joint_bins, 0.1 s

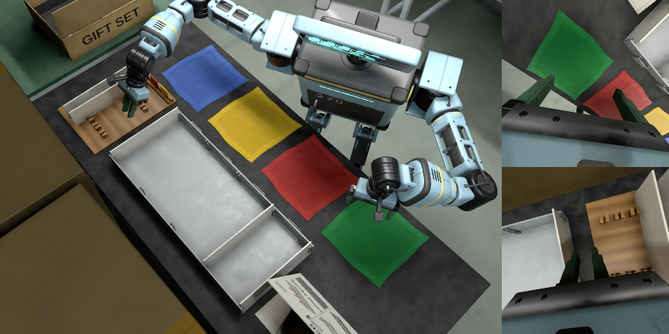R joints 93 110 -74 101 86 -58 23, 369 -694 131, 42 -21 -88, -46 -89 0, 23. L joints 108 35 -61 107 91 -115 70, 469 171 207, 0 0 -100, 0 -100 0, 110. Torso joints 421. Base. Camera 1140 69 1479, -46 -18 -87, -36 93 0

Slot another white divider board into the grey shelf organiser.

128 129 126 115 137 130 111 52 128 128 128 128 128 128 128 255 128 128 128 128
